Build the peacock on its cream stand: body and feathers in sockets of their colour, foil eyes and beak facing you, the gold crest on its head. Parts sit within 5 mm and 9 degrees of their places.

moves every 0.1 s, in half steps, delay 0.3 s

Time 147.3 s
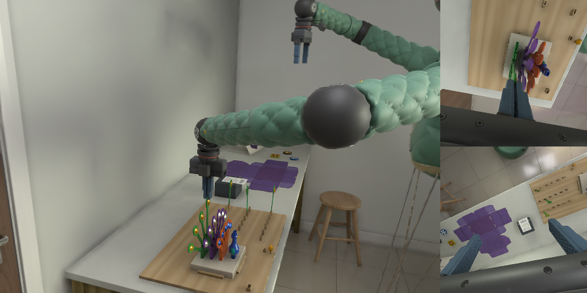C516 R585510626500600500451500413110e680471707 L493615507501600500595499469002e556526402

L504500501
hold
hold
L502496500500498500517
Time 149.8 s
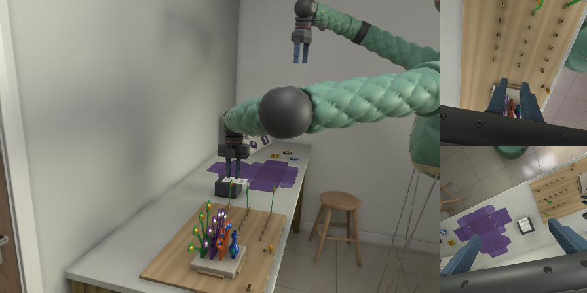C516 R585510626500600500451500413110e680471707 L516615557501600500595498470022e538530436

L546538583e486534600
L542546572e491536588
L530546555e497538571
L521548532e500534549
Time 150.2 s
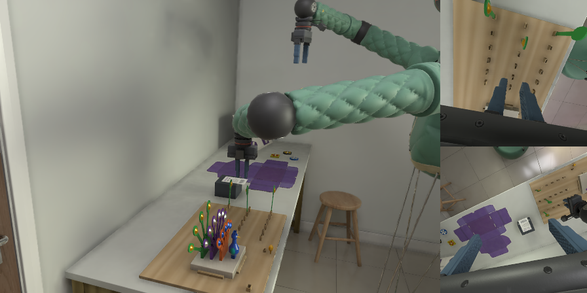C516 R585510626500600500451500413110e680471707 L526622576502600499595498470022e534536454

L509540513e503530532
L504526501
L502514499
hold
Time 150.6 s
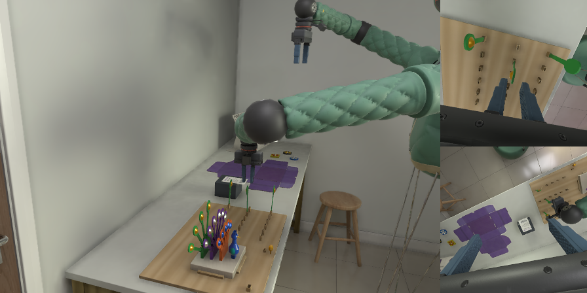C516 R585510626500600500451500413110e680471707 L533633588502600499595498470022e533542467

hold
L502498499
hold
hold
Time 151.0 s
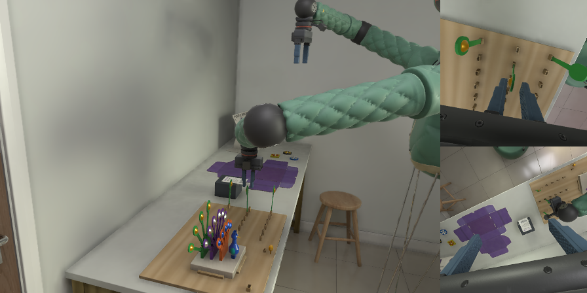C516 R585510626500600500451500413110e680471707 L533637589502600499595498470022e534544468

hold
L499498496
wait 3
L502498499500500500478
hold
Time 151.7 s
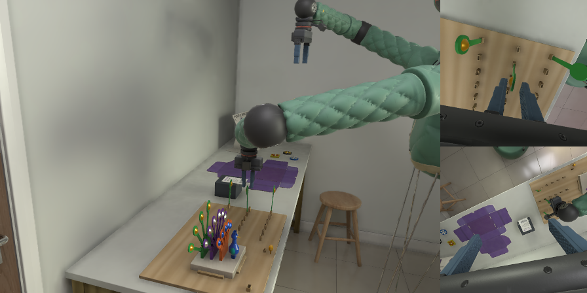C516 R585510626500600500451500413110e680471707 L532637588502600499595498470022e534545467

hold
hold
L502492499
L502478499
L500460498500502500500
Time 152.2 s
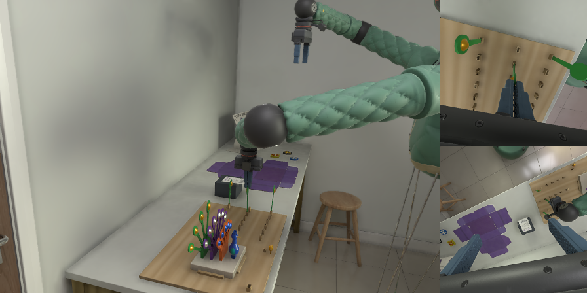C516 R585510626500600500451500413110e680471707 L532637588502600499595498470002e534545467

L498442493500508500500
L494430484498516500500e494464492
L484430472496536499500
L476438461496556501500
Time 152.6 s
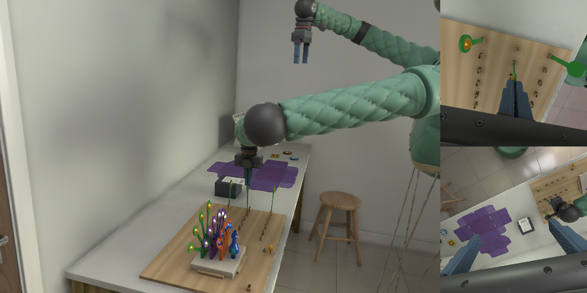C516 R585510626500600500451500413110e680471707 L532633588502600499595498469002e533543467

L472450454494574501500
L470458452492582498500e498464481
L470462452491586496500e499468487
L469468449491586496500e500472482
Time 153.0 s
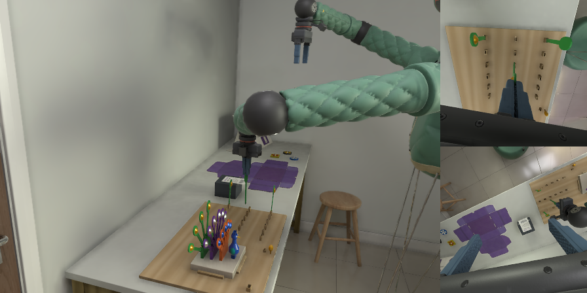C516 R585510626500600500451500413110e680471707 L529620583501600497585497447002e533535461

L469474447491586496500e502480482
L468476445491588494500e502480482
L468480445489588493500e502480482
L468488443490588491500e503482480
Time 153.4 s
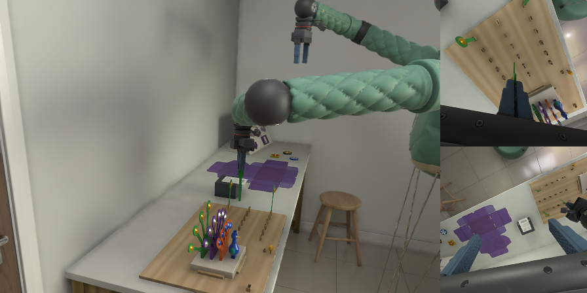C516 R585510626500600500451500413110e680471707 L522613573500600491540492409002e533527455

L466486443490586491500
L469490441488586489500
L471490442486586488500
L471494442487586487500e504484484
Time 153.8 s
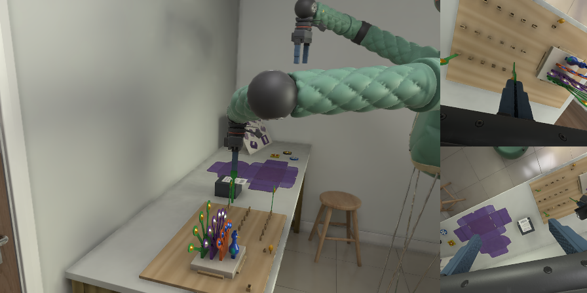C516 R585510626500600500451500413110e680471707 L515609562497599486478485404002e534522448

L473494440487586485500
L476492439487586485500
L478492439486584482500
L480496440486582482500e506492485
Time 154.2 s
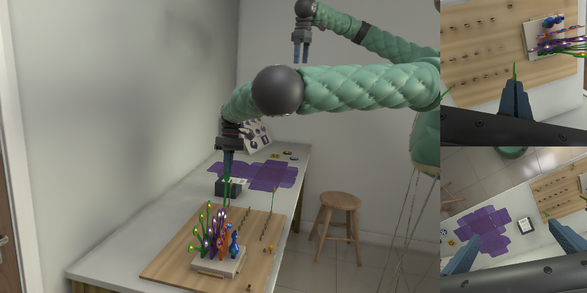C516 R585510626500600500451500413110e680471707 L508608550495598480426483436002e536519441

L480502440486576482500e503488486
L481508440487566485500
L484518445490548489500
L485522451494532492500
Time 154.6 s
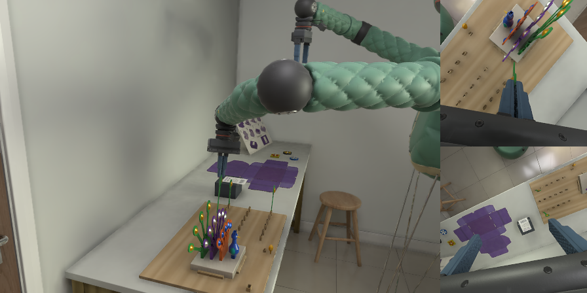C516 R585510626500600500451500413110e680471707 L503608537493596474401491491002e538516434

L492520465497516495500
L498516481
L501506494
hold
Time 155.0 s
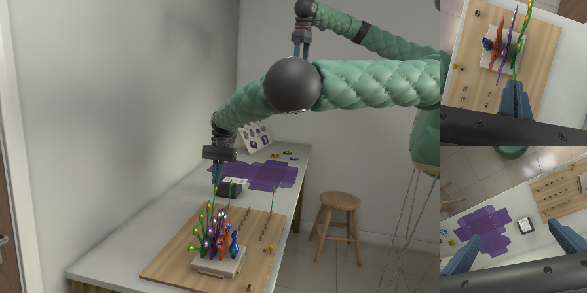C516 R585510626500600500451500413110e680471707 L499611525491595470404500528002e541515428

hold
hold
hold
hold
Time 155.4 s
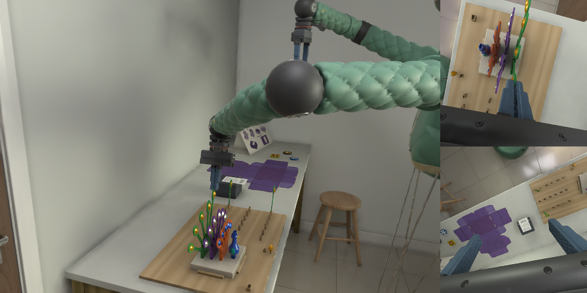C516 R585510626500600500451500413110e680471707 L498614522492595470405501530002e541516426

L504496501
hold
hold
hold
L502502500
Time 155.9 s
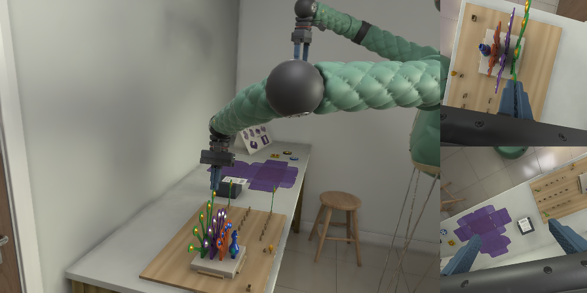C516 R585510626500600500451500413110e680471707 L498614522492595470405501530002e541516426

L502510499
L501514496
L501512494
L501516494
L501520494e491508519
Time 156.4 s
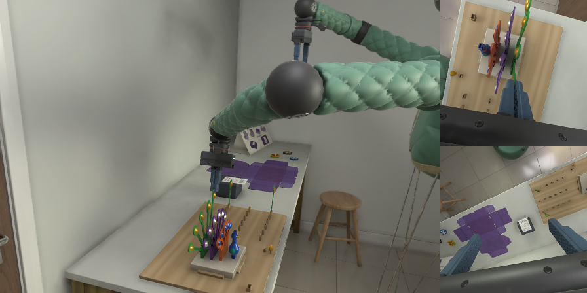C516 R585510626500600500451500413110e680471707 L498616522492595470405501530002e541517426

Re492506500 L501520494
Re490502500 L501510496e494510515
L502500500e495512513
hold
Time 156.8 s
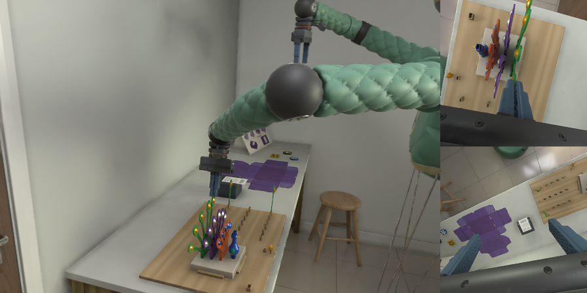C516 R585510626500600500451500413110e680471707 L497620521492595470405501530002e541518426

hold
hold
L502496500500500500517
hold
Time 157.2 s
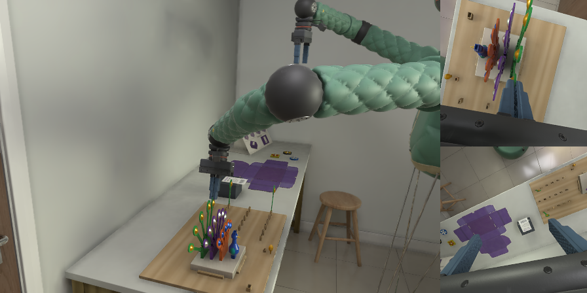C516 R585510626500600500451500413110e680471707 L497621520492595470405501530002e541519427

hold
hold
L504494501
L505480505
L507466514
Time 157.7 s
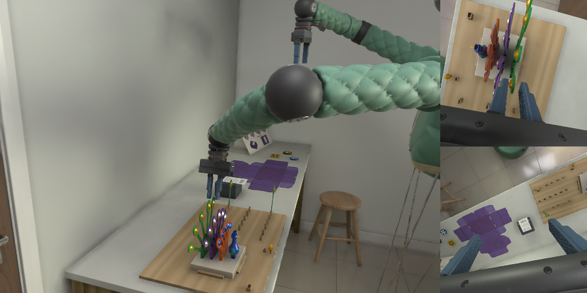C516 R585510626500600500451500413110e680471707 L497621520492595470405501530019e541519426

L511456531
L514458553500500500503
L518470580502500500500e471492571
L519484601506500499500
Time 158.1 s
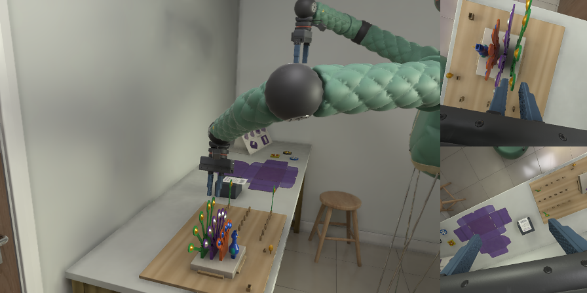C516 R585510626500600500451500413110e680471707 L498618522492595470405501530019e541518427

L523496610511500498500
L525504609513500497500
L527514609515500497500e478526585
L526518607517500498500e480524584
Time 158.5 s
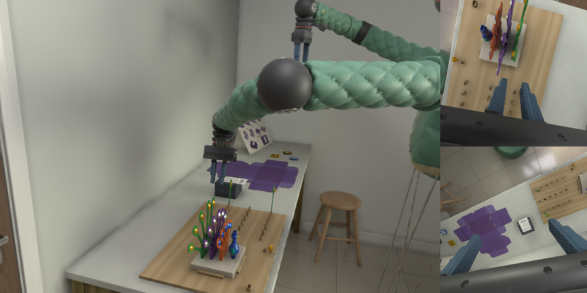C516 R585510626500600500451500413110e680472707 L501613537492596472405500530022e537516437

L526520607517502498500e483530587
L527520609515502497500e486534585
L527518609515500497500e489536590
L527524611517500498500e492540586
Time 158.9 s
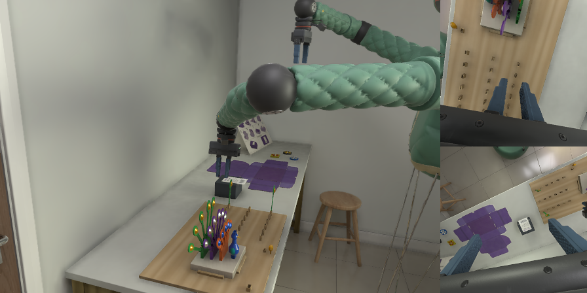C516 R585510626500600500451500413110e680471707 L505616560494598482405500530022e533519452

L523524608517500498500e495540589
L525532603515500497500e498542584
L523536592511500498500
L517542574506500499500
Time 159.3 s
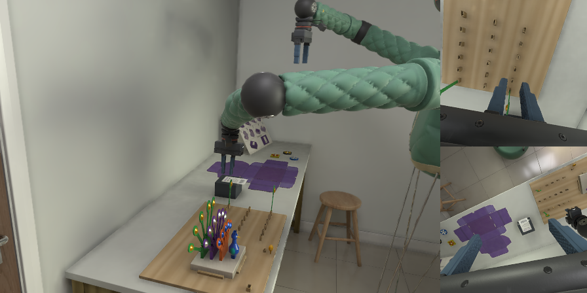C516 R585509626500600500451500413110e680470707 L510620583496600493405498530022e531525467

L511544550
L508546527
L502532507
L500522498
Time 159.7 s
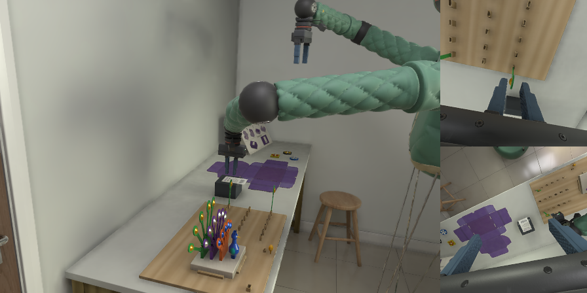C516 R585510626500600500451500413110e680471707 L514628602498600500405498530022e531532482

hold
hold
hold
hold
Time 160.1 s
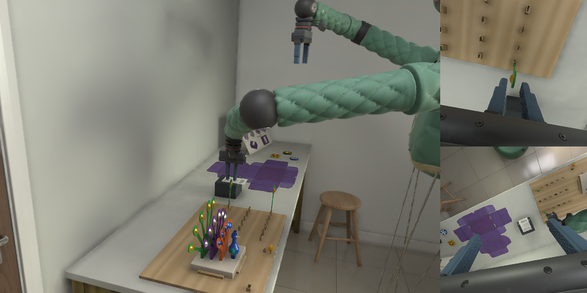C516 R585510626500600500451500413110e680471707 L515636606498600500405498530022e532538487

hold
L502498499
hold
L501498496
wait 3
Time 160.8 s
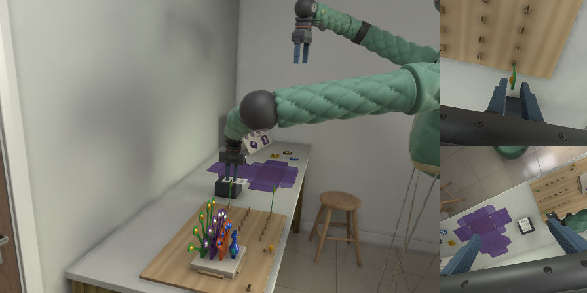C516 R585510626500600500451500413110e680471707 L515637606498600501405497530022e532538487

hold
L500496498500500500478
hold
L500496498
hold
L500494498e501498515
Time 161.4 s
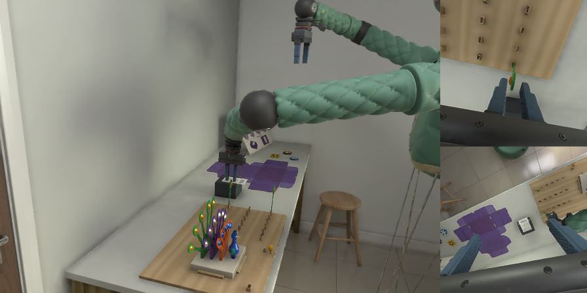C516 R585510626500600500451500413110e680471707 L515637605498600501405498530022e532538486

L500478498
L500460498
L500448490
L499444477498500501500
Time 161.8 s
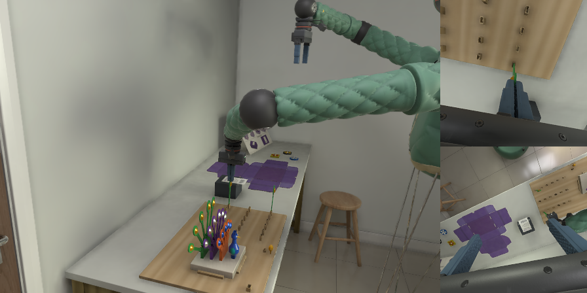C516 R585510626500600500451500413110e680471707 L515636605498600501405498530002e532537487

L494440447489500504500
L489444417480500506500e496460474
L482454393472500506500e497458470
L481466382465500508500e498460473
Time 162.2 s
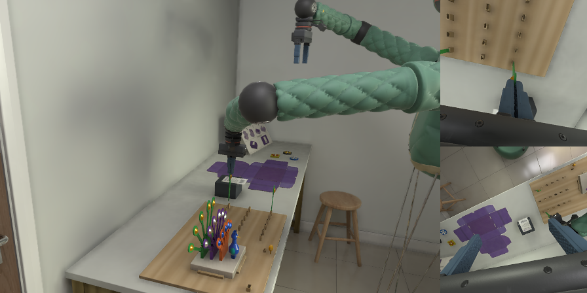C516 R585510626500600500451500413110e680471707 L514626603497600499405497530002e531532483

L480478376463500510500e499468477
L478486377461498509500
L476492377461498509500
L478496377461500509500e501486486
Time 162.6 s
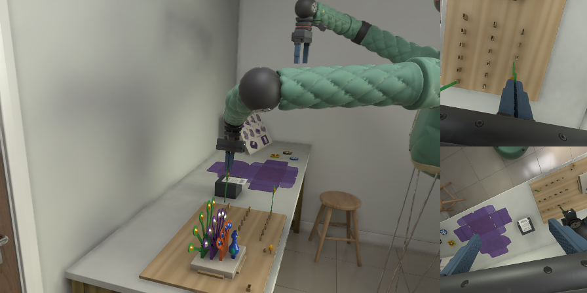C516 R585510626500600500451500413110e680471707 L510618581491597479405498531002e530522474

L483502383465500510500e501492486
L487506390471500510500e500494482
L493514410480500506500
L492512432489500502500
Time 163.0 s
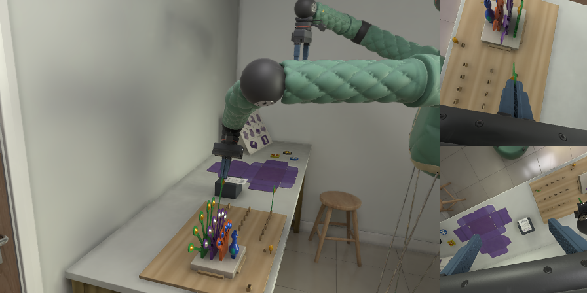C516 R585510626500600500451500413110e680470707 L505617556485588454405500531002e531517466

L494514457496498501500
L498514475
hold
L502500499
